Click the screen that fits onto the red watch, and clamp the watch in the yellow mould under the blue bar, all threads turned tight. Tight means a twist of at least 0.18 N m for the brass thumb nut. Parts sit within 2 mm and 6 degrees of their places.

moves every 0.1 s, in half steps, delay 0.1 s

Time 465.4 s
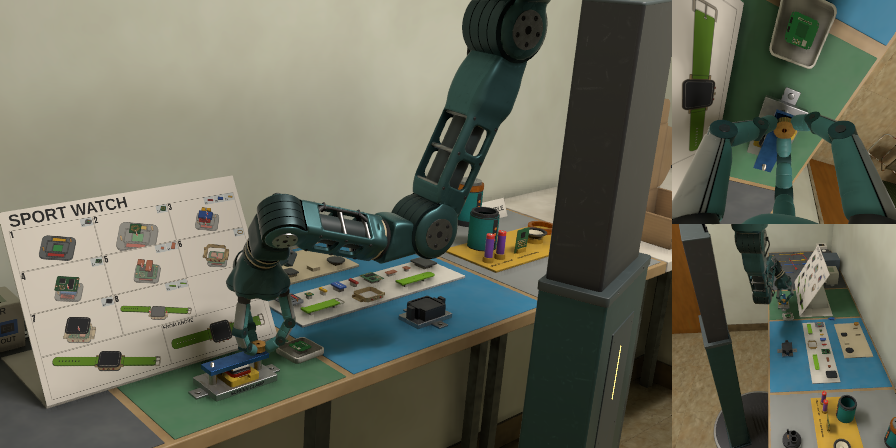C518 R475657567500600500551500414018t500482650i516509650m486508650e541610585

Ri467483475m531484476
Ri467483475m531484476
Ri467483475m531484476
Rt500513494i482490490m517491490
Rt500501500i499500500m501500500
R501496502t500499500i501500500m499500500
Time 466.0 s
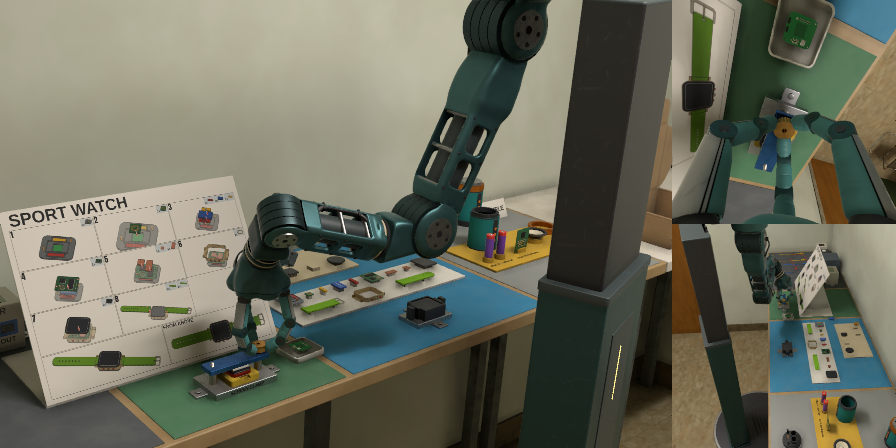C518 R476657567500600500550500414019t500482650i516509651m485508650e540610585

Rt500499500i501501500m499500500
R500494500t500499499m500500499
R500490500
R502488499i500500499
R500486500
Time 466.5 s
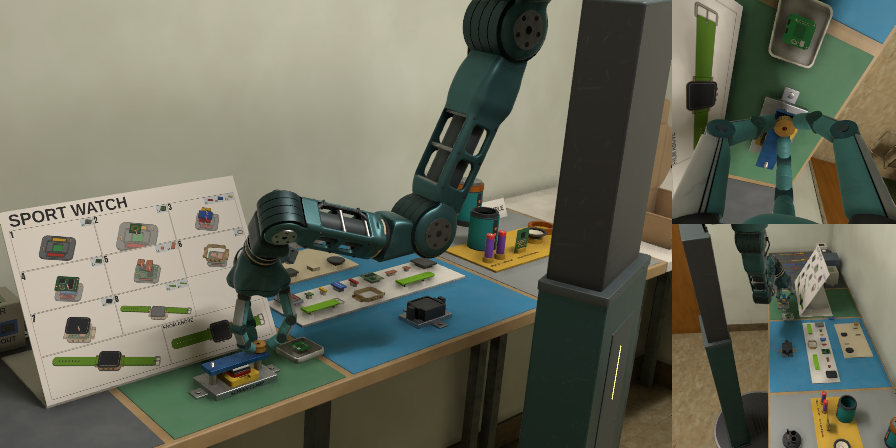C518 R476656567500600500550500413024t500480650i518511651m483510651e540610585

R500482506499502503500t500499501i501501500m498501501
R503480518498510505500t500497501i502501501m497502501
R509478539496520512500t500497502i503501502m496502502
R515472563493530520500t500497501
R520468582490542528500t500498501m498501501
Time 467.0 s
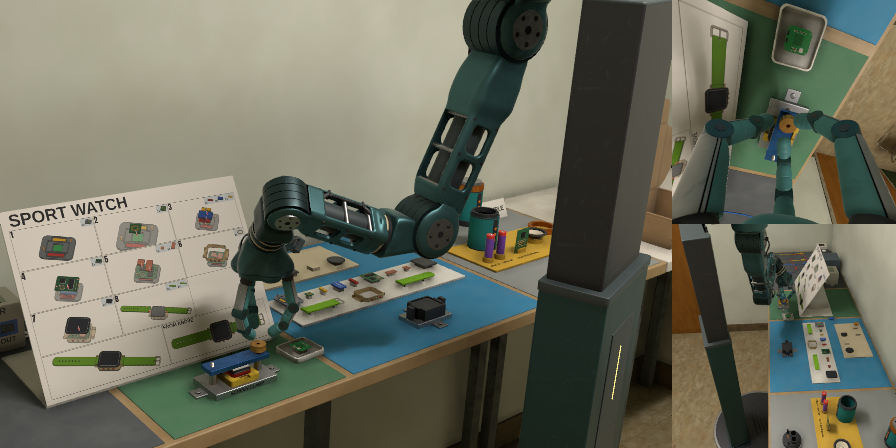C518 R476651571495600499543501410028t500477651i520511652m481511651e542611587

R523464601489550532500
R523464609489554532500
R522466612490556530500
R515468612493554526500
R506472612496552521500
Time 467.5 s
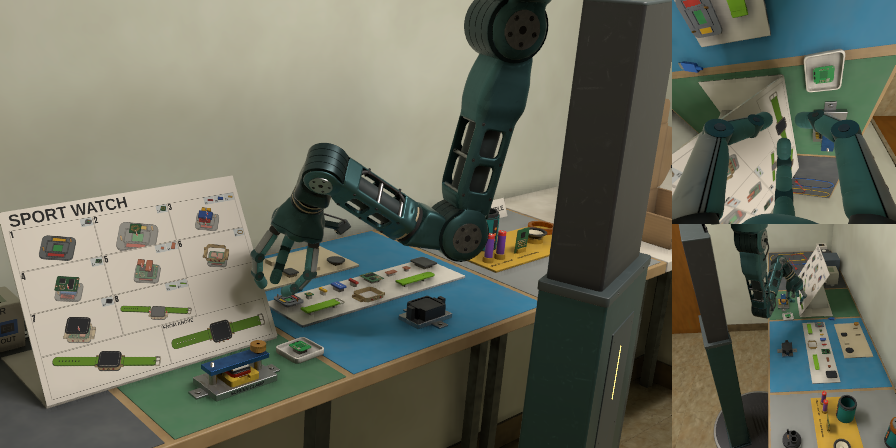C518 R481641598465594498497496400031t500475652i521512653m479512652e557616599

R494478613497548514500
R479484614497544508500
R465492611496536502500
R454500609495528493500
R446508606492518486500
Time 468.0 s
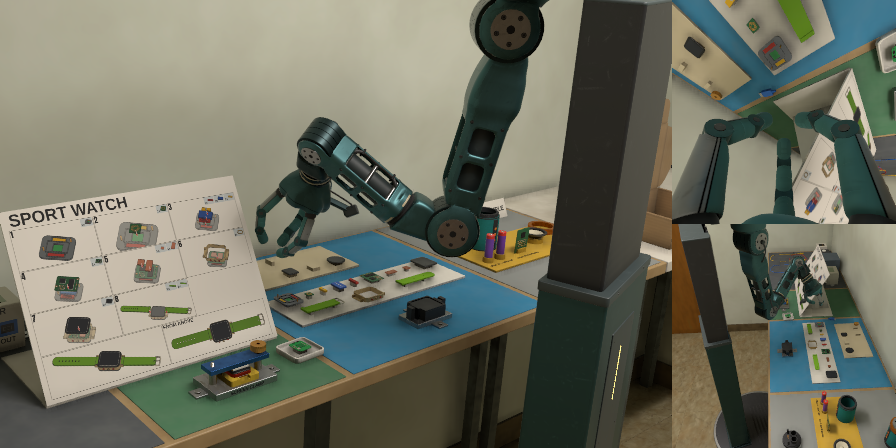C518 R478635630456589511457489411032t500475652i521512653m479512652e552615603

R442518603492506480500
R443528599494492474500
R444538592495478472500
R448548584497466471500
R455554574501458470500
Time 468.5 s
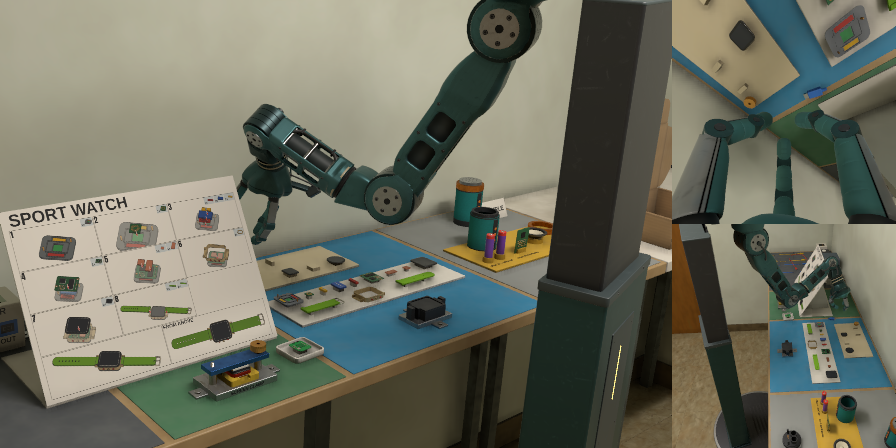C518 R463642658475597505454492411032t500475652i521512653m479512652e528605617

R463554563501454471500
R469550551502456478500
R477540535502464484500
R487526520503472490500
R493514509502482495500
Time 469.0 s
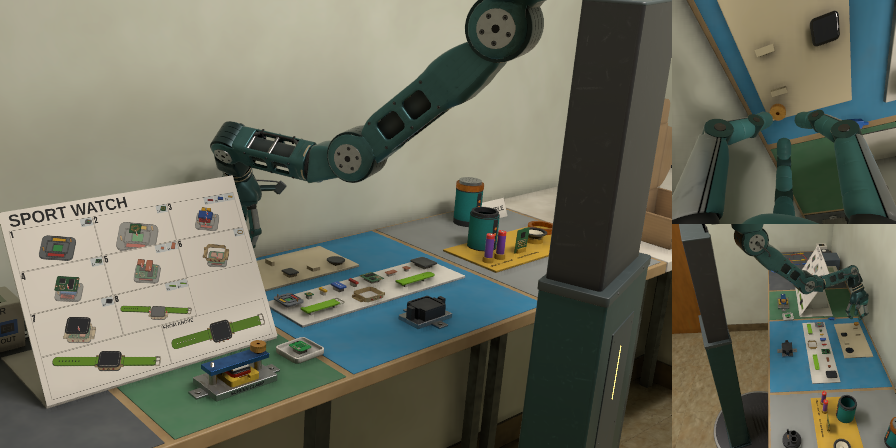C518 R454656675499600500491499400032t500475652i521512653m479512652e512590629

hold
R499502498
hold
hold
hold
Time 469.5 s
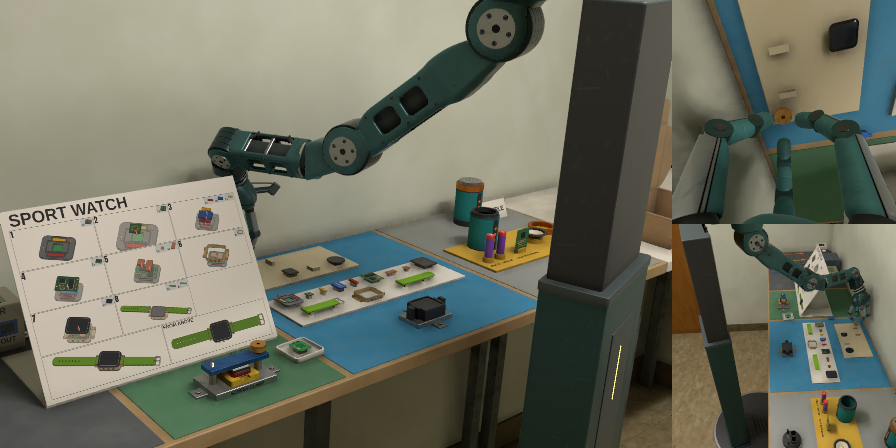C518 R454657675500600500497500400032t500475652i521512653m479512652e512589629

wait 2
R500508500
R498516501
R498522501
R498526501
R499524503
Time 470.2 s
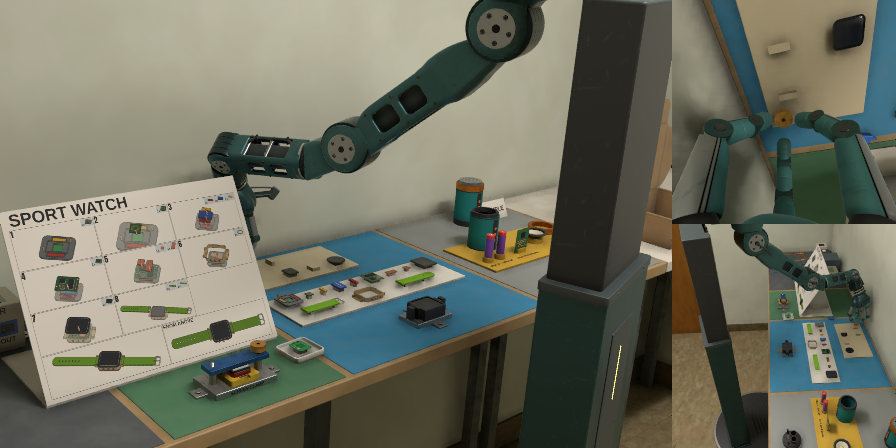C518 R454660675500600500497500400032t500475652i521512653m479512652e511588630

R501520502
R500516500
R500510500
R500504500
hold
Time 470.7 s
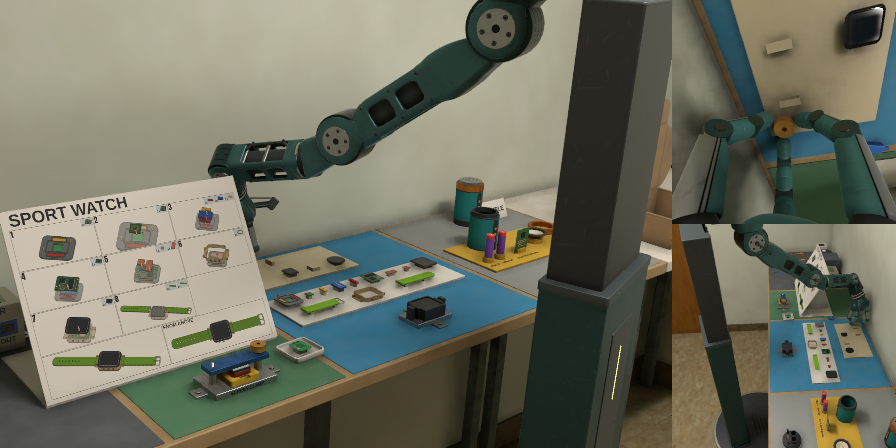C518 R454666676500600500497500400032t500475652i521512653m479512652e509585631

hold
Rt500503500i497499500m502499500
Rt500505500i496497500m504498500
Rt500505500i495497500
Rt500505500i495497500m504498500
Rt500501500i499500500m504497500
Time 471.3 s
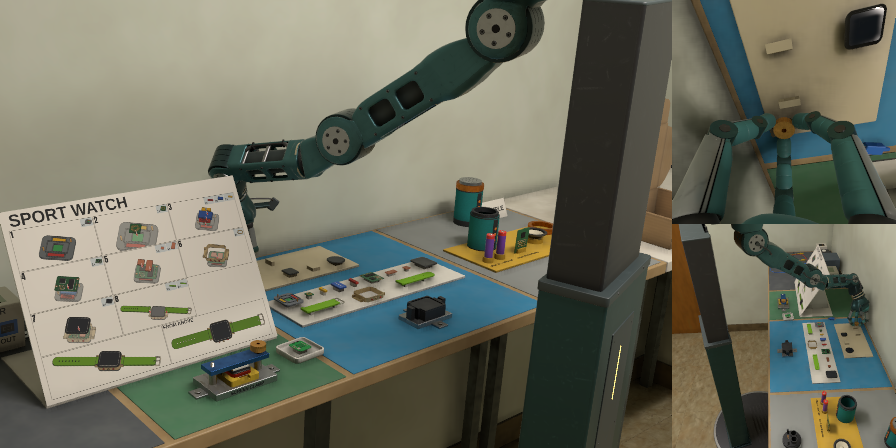C518 R454666676500600500497500400024t500480653i517510653m482510653e509585631

Rt500503498i495497497m504498498
Rt500507496i490494494m509495495
Rt500508496i489494494
Ri490494495m509495495
hold
hold
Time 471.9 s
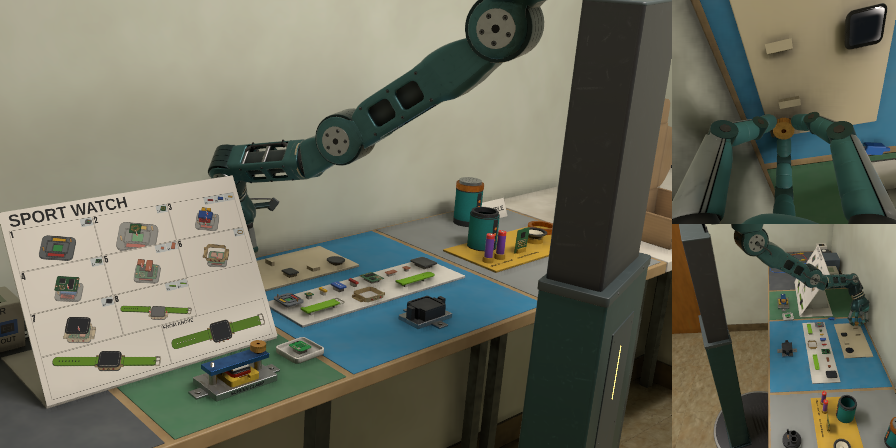C518 R454666676500600500497500400021t500481652i516509652m483510652e509585631

R500496500
R500490500
R501486497499502503500
R504482494500504506500
R511478489500504511500
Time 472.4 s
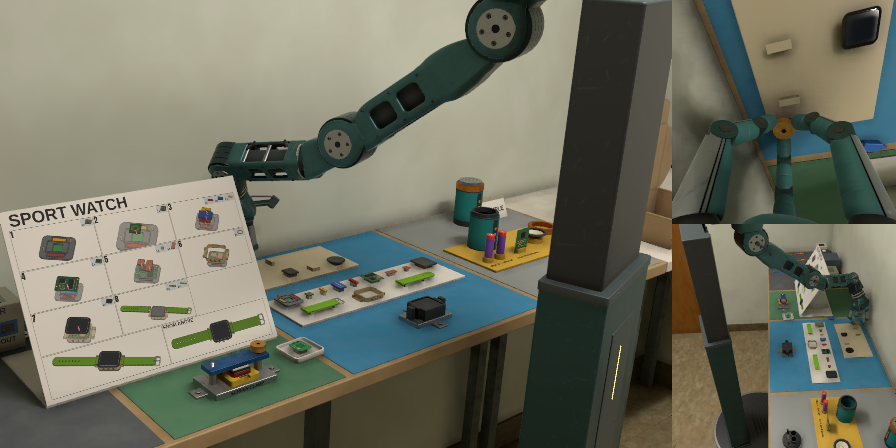C518 R454664675499600500496500400021t500481652i516509652m484510652e510587630

R518478482500504517500
R528478469502504521500
R535478458508502525500t500508497i489494495m510494495
R541474442513494527500t500509496i488493494m511493494
R547470429515488526500t500510495i487492493m513492493
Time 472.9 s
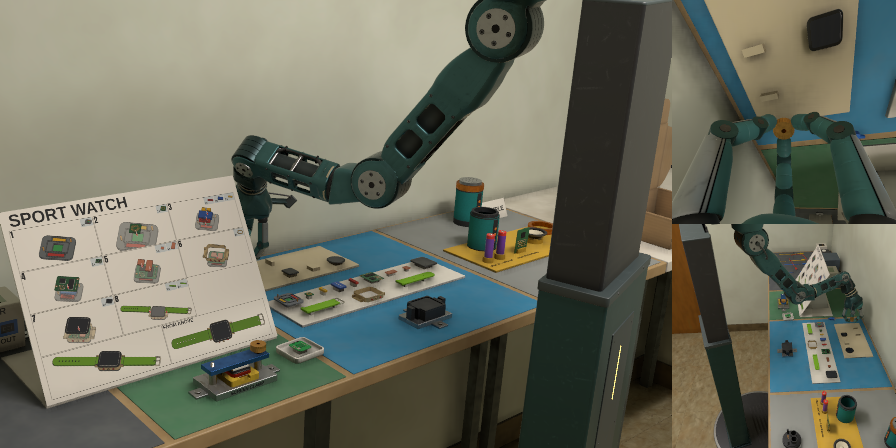C518 R459658669483598503493502400021t500481652i516509652m484509652e528604621

R551468419518480523500t500510496
R555466411518474518500i487492493
R553466403519466514500i487492493
R551468397516460508500
R544474396514456503500
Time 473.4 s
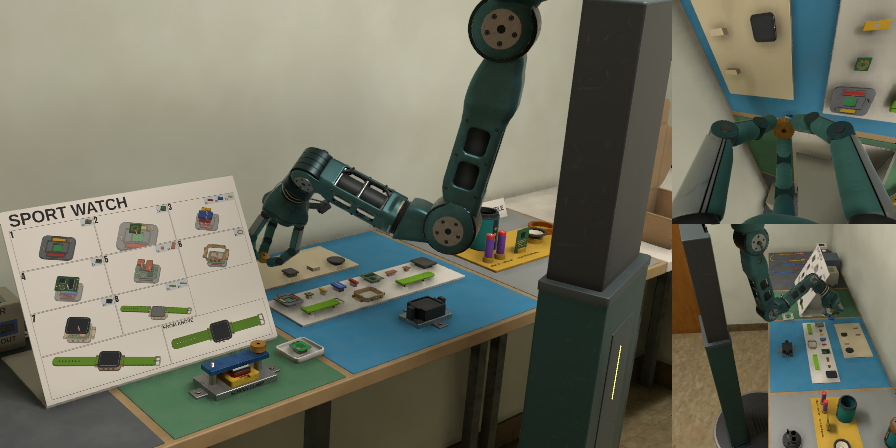C518 R473649646462592513512518402020t500481652i516509652m484509652e559616605

R536478393513452499500
R524484389510446494500
R512490385507442491500
R494498384506440489500
R479504383506440487500
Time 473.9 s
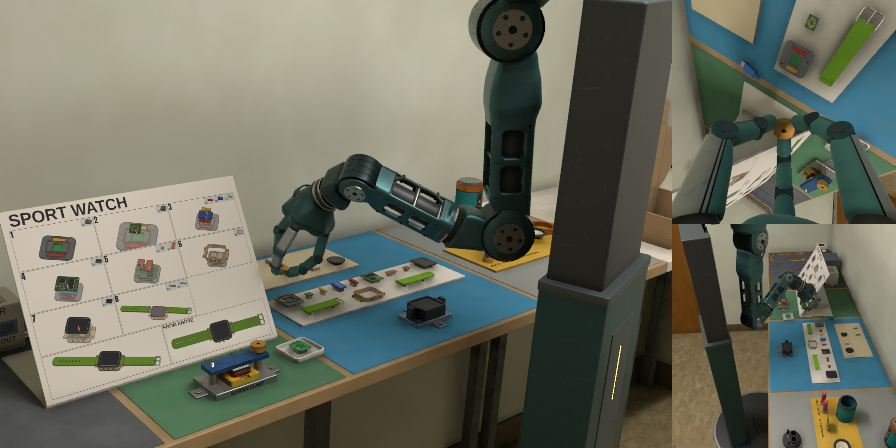C518 R483644613461592503559528424020t500481652i516509652m484509652e578617603

R464510385507440484500
R453512385508440482500
R446514388510442481500
R442516390510444481500
R442518390511444480500
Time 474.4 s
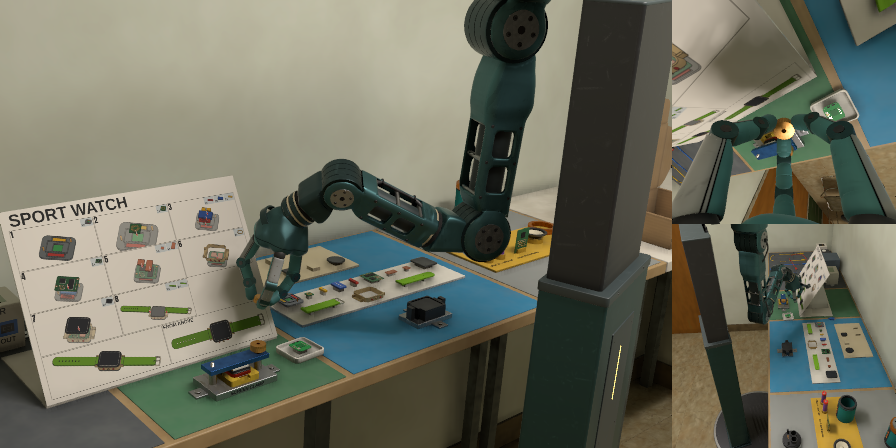C518 R474647585476597494591521464020t500481652i516509652m484509652e564617600

R443516391511446480500
R448514404510452481500
R456510418508458484500
R470506441506468489500
R481504463503480492500
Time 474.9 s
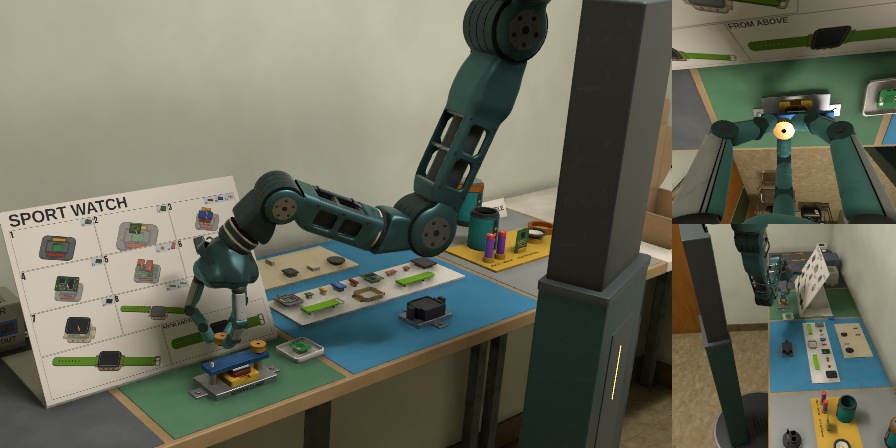C518 R461651558496600499599504512020t500481652i516509652m484509652e539610588

R492502481
R498498496500498500500t500508496i489493494m510494495
Rt500507497i491494496m508495496
R498498501498500501500i491494496
R500500500i491494496m508495496
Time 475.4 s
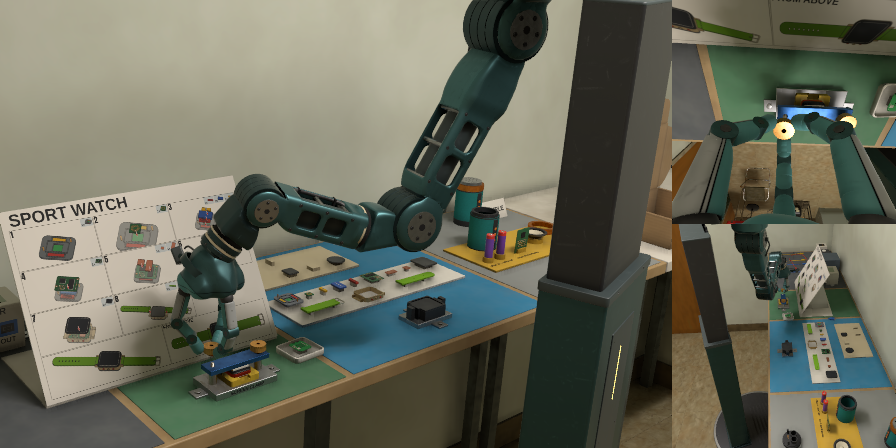C518 R459652553500600501598500521021t500481652i516509652m484509652e534608585

R500500500i491494495m508495496
hold
hold
hold
R500506500500508500500
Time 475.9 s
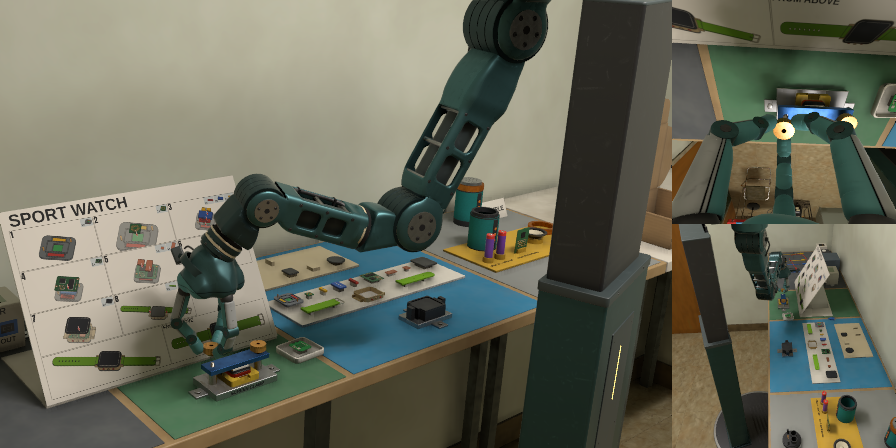C518 R459652553500600500598500521021t500481652i516509652m484509652e534608585

R500514500500514500500
R501518502500514500500
R503518501502514499500
R503514501
R500508500500506500500
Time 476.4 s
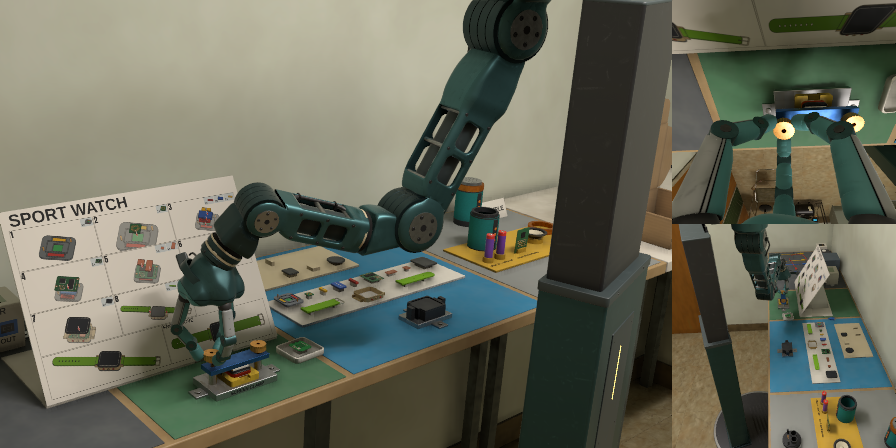C518 R459655554500600500599500510021t500481652i516509652m484509652e535608585

R500504500500524500500
R500502500500550500500i491494495m510494495
R499502498500580500500t500508497i490493495m511493495
R499502498500602500500t500507497i491494496m510494495
R499502498501614502500t500508496i490493495m511493494
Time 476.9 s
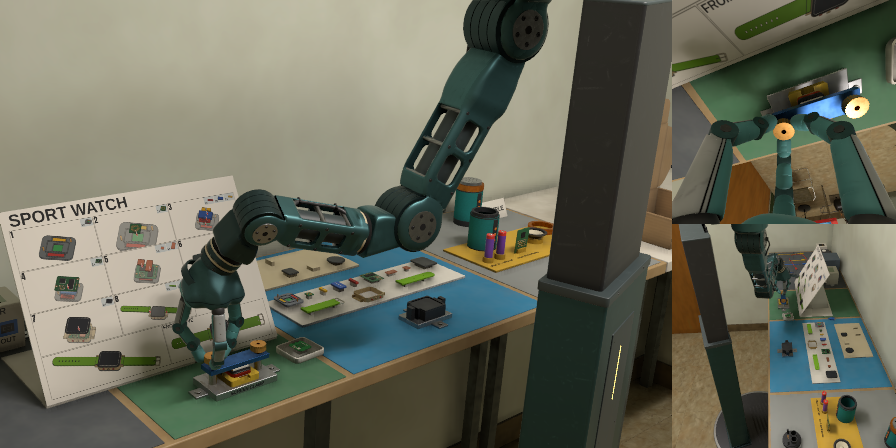C518 R459656554500600500596500473020t500482652i516509652m483510652e533606581

R499502498500616500500t500509496i488492494m512493494
R499502498500616500500t500510496i487492494m512492494
R499502498502612499500i487492494
R499500498502596499500i488492494
R500500500499572498500i488492494
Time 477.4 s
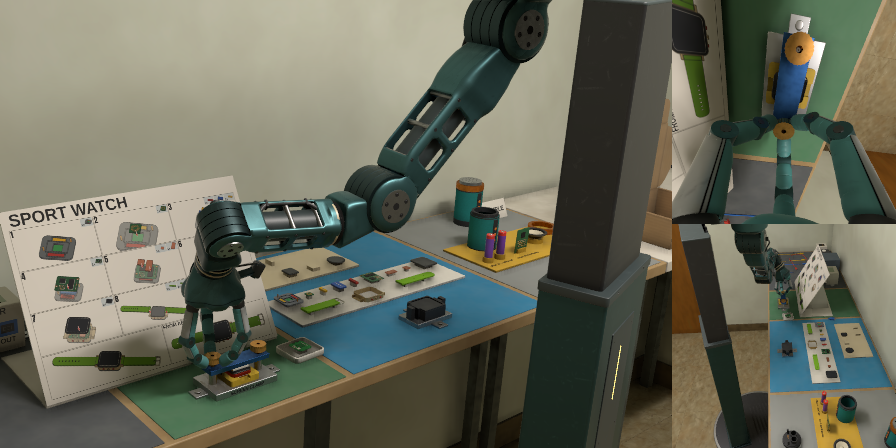C518 R459656553499600500522500402020t500482652i516509652m484509651e519594571

R498500501499540498500
R498500501499514498500
hold
R500502500
R500502500500500500500t500507497i492494496m508495496
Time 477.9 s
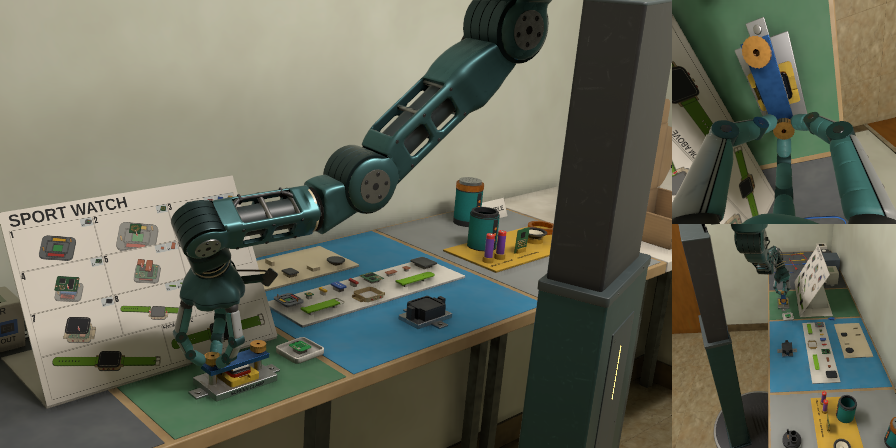C518 R459656553500600501487501401020t500482652i516509652m484509652e513587569

Ri492494496m508495496
Rt500506498i493495497m507496497
Rt500502499i498498499m503498499
Rt500499500i501500500m499500500
Rt500499500
R500502500500492500500t500501500
R499504498500452500500t500500499
R499504498499408498500t500498500i502501500m498501500
R500502500499386498500t500498500
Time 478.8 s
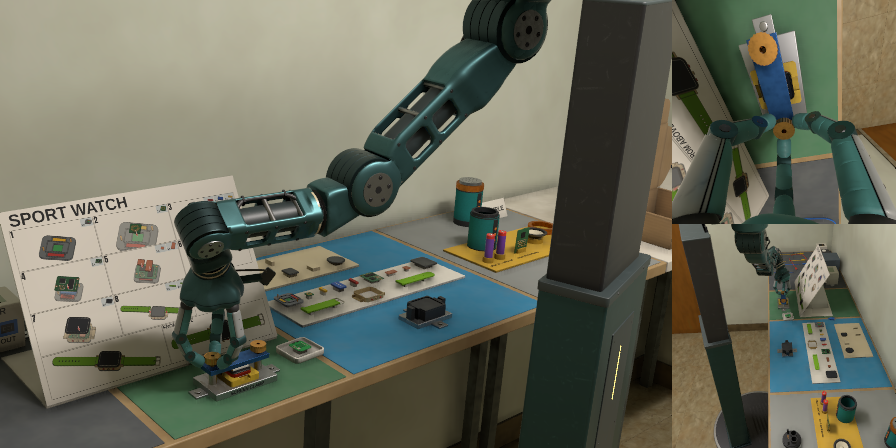C518 R459657553500600501503501400024t500479652i518510653m482510652e515590569

R501500502500382500500t500498500m499501500
R501500502500382500500t500500499
R501500502498384501500t500503500i497498500m501499501
R501500502498384501500t500501500i497498499m501499500
R501500502501392502500t500504499i493496497m506496498
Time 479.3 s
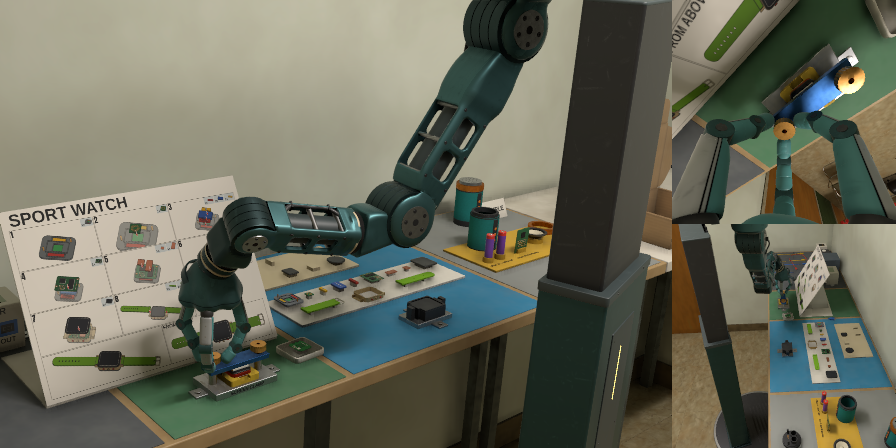C518 R459657553501600500590499457027t500478652i519511653m481511652e531605579

R498500501501432502500t500509496i488493494m512493494
R498500501500486500500t500510496i486492493m512493494
R498500501500546500500t500508497i489494495m509495496
R500500500500594500500t500506498i491495496m508496496
R500500500500616500500
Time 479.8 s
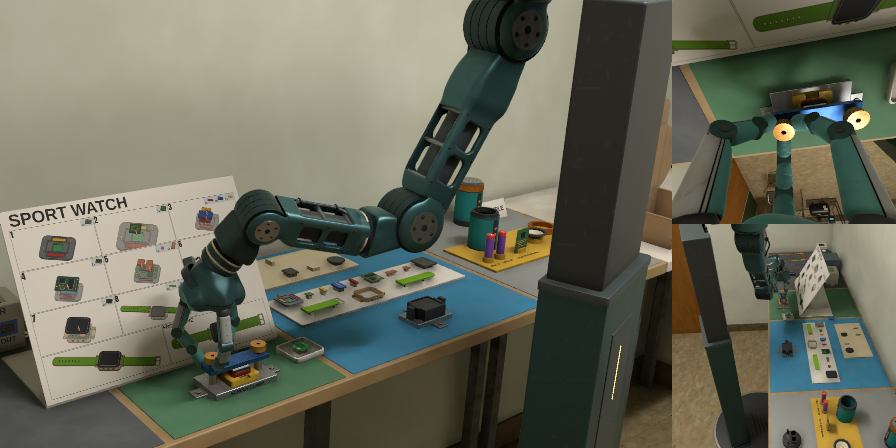C518 R459657553500600501600500492021t500481651i516509652m484509651e534607583

R500500500501620502500t500507497i490494495m509495496
R499500498501618502500t500508496i488493494m510494495
R499500498502618499500t500507497i491494495m508495496
R498500501501618497500t500502499i497498499m503499499
R498498501502602499500t500499500i501500500m499500500
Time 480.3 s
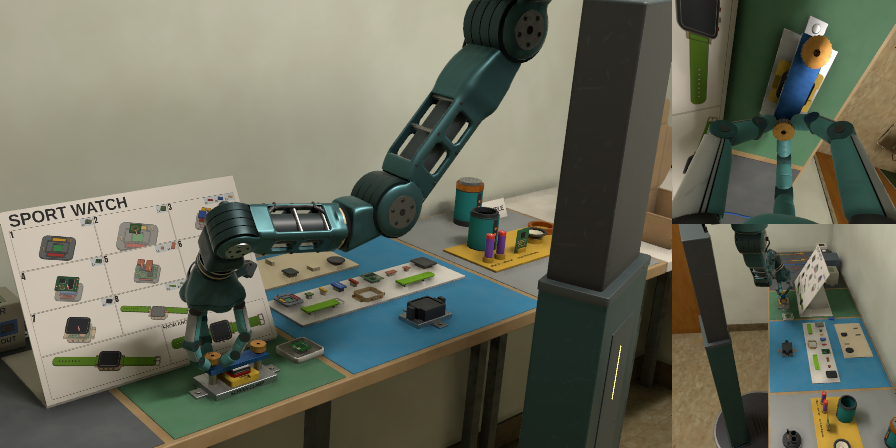C518 R459657553500600500527500404021t500480652i516509652m484509651e518593570

R500498500502520499500t500499500i501501500m498501500
R500500500499432498500t500498500i501501500m498501500
R503500501499390498500
R503500503500384500500
R503500503500382500500
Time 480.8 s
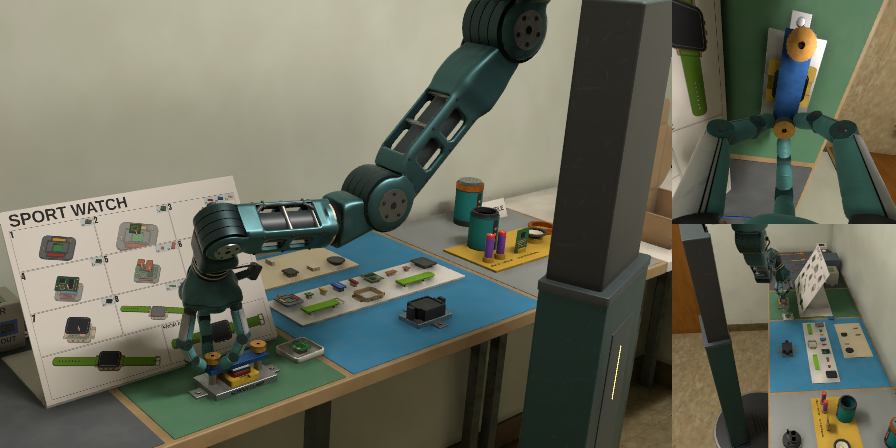C518 R459657553500600500553500415026t500478652i519511652m482510651e525600575

R501500502500382500500t500501501i498499500m501500501
R501502502500382500500t500500501i498499499m501500500
R501500502501398502500t500504499i493496497m505497498
R498500501501482502500t500508496i489494494m510494495
R500500500500570500500t500509496i487493494m512493494
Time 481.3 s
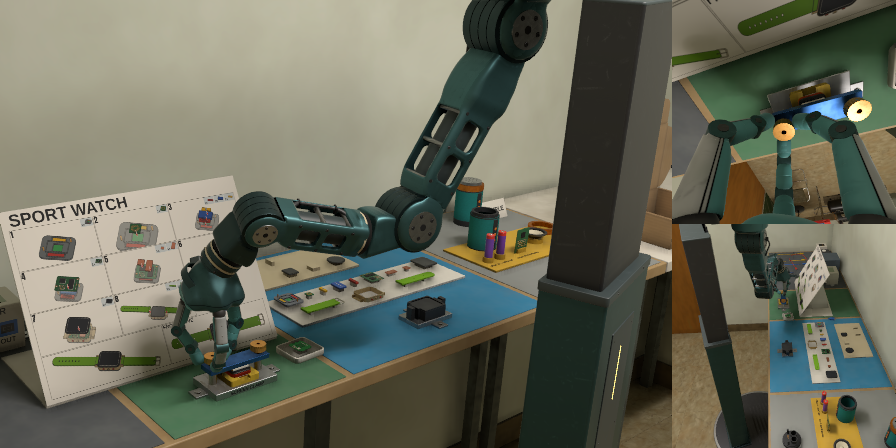C518 R459657553500600501600500495024t500479652i517510652m483510652e534608583

R499500498500610500500t500506497i490494495m510494495
R497500499501618502500t500507497i489494495m511494495
R498498501501618502500
R498498501500618500500t500505498i491495496m508496496
R498498501502618499500t500502500i497498499m503498499
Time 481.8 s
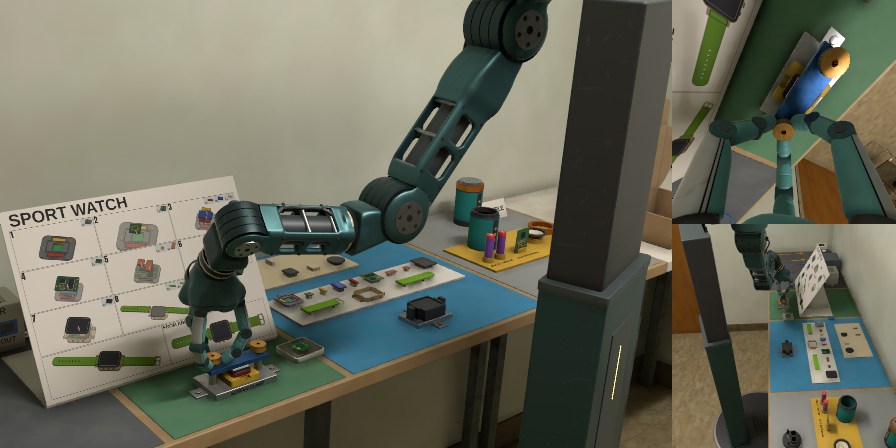C518 R459657553500600500557500418020t500481651i516509651m485509651e525600574

R498498501502602499500t500499500i501500500m499500500
R500498500502520499500t500499500m499501500
R500500500499432498500i500500499
R503500501499390498500
R503498503500382500500
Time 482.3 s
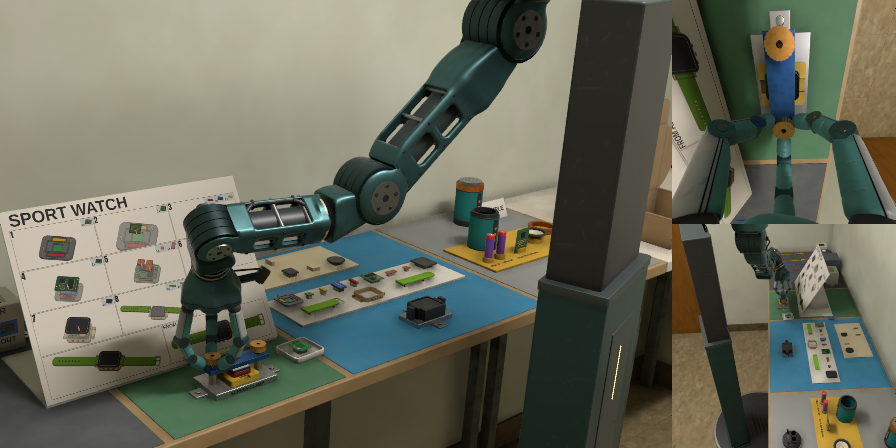C518 R459657553500600500522500403024t500478652i518510652m484509651e519594571

R503500501500382500500
R501502502500382500500t500499501i502501501m498501501
R499502503500382500500t500502499i497498499m503498499
R498500501500398500500t500507497i492495496m509495496
R500500500501482502500t500510496i487493494m513493494
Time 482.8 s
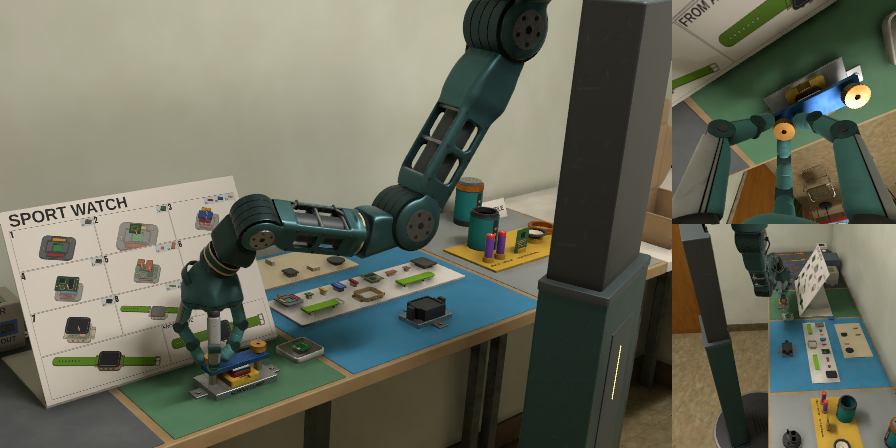C518 R459657553501600500598499478025t500479652i518511652m483510652e533607582

R501500502500572500500
R500500500500612500500
R500500500502618499500
R500498500500618500500
R500498500501618502500t500505498i492495496m508495496
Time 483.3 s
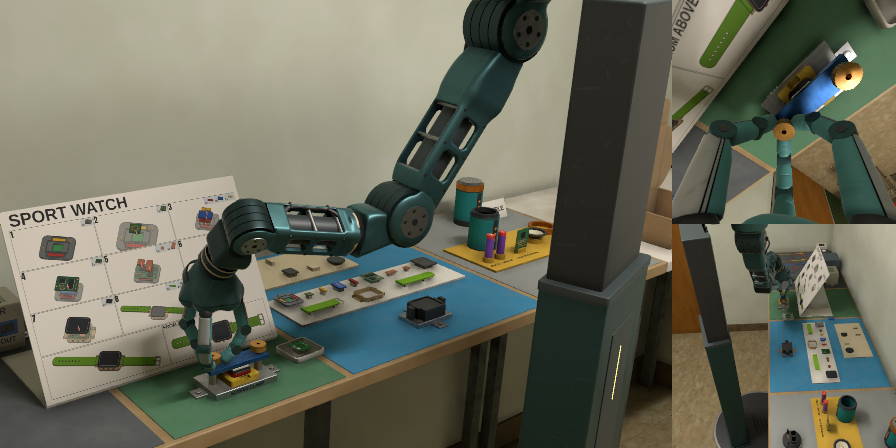C518 R459657553500600500574500433020t500481651i517510651m485509651e528602576

R500500500500618500500t500502499i497498499m503498499
R500498500500600500500t500499500i501500500m499500500
R500498500502518499500t500499500i501501500
R499500498502430499500
R502500499500390500500
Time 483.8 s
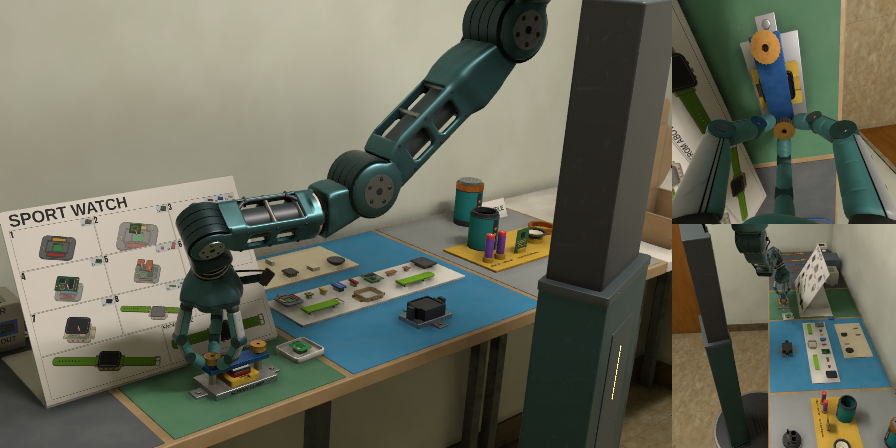C518 R459657553500600500503500400024t500480651i518511652m484509652e516590570

R503498501500382500500
R501500502500382500500
R501500502500382500500t500498501i500500501m498501501
R501500502500382500500t500500501i499500500m501499500
R499500503500390500500t500505498i494496497m507496497
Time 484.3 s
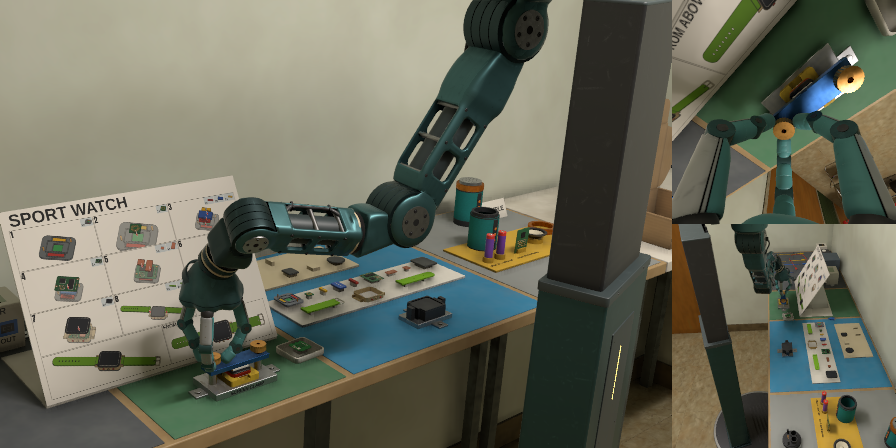C518 R459657553500600500590500456025t500479652i518511652m483510652e531605579

R499500503501432502500t500510496i488493494m512493494
R499500503499476503500t500509496i488493494m512493494
hold
Rm512493494
R498498501500508500500
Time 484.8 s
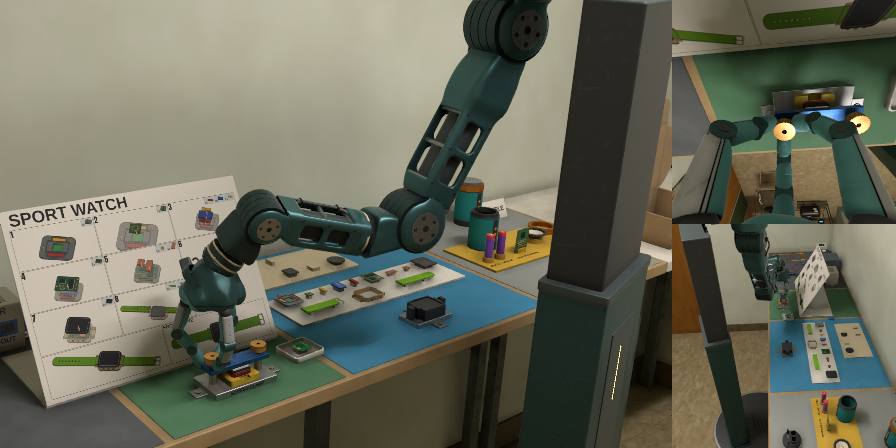C518 R459657553499600500600501508020t500482651i517510651m485509651e535608585

R500500500501550497500
R500500500499596498500
R500500500500614500500
R500500500503618501500
R500500500502618499500
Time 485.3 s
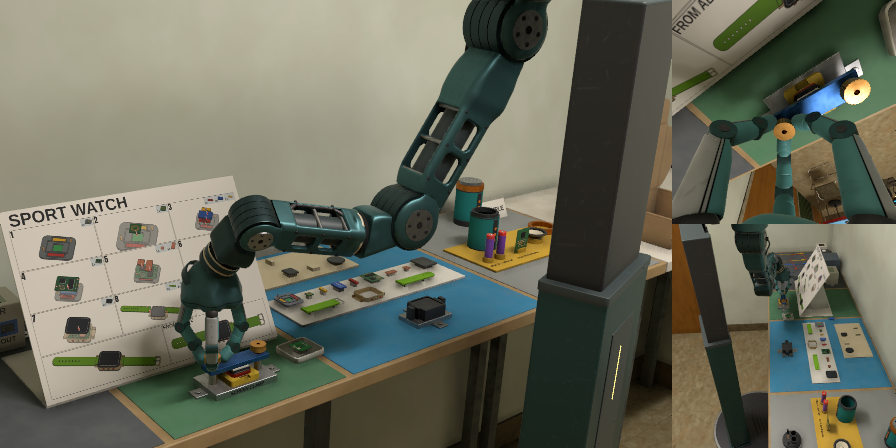C518 R459657553500600500587499451020t500481651i517510651m485509651e531605579

R500500500500618500500t500505498i492495497m509495496
R500500500500618500500t500502499i497498499m503498499
R500498500500600500500t500499500i501500500m499500500
R500500500502518499500t500499500m499501500
R500500500500430500500i501500500
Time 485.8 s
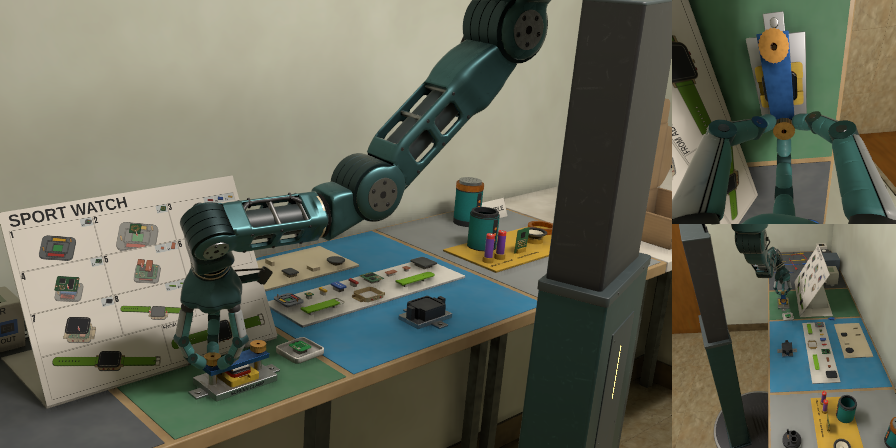C518 R459657553500600500499500400022t500480651i518510651m484509652e515589569

R502500499500390500500
R503498501500382500500
R501500502500382500500i500500499
R501500502500382500500t500498501i499500501m500500501
R501502502500382500500t500500501i499499500m501499500
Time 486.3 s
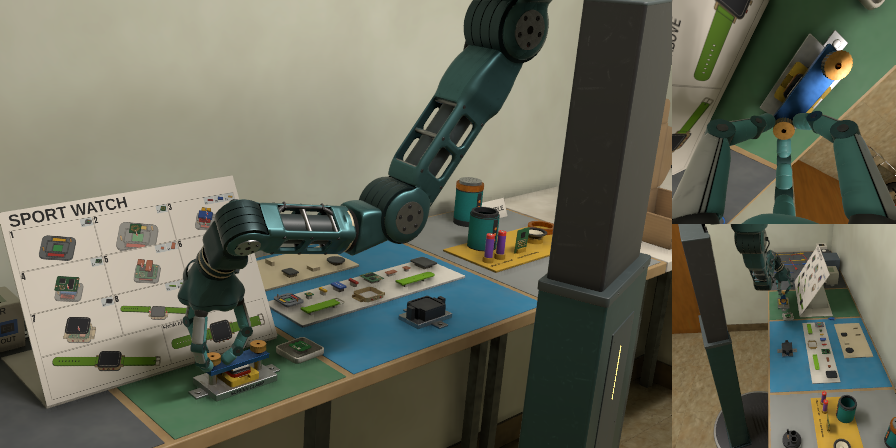C518 R459657553501600500578500437025t500479651i519511651m483510652e528603577

R501500502498398501500t500505499i494496498m507496497
R501500502499482503500t500510496i488493494m512493494
R501500502500572500500t500509496i488493494m512493494
R498500501500610500500
R498500501502618499500m512493494
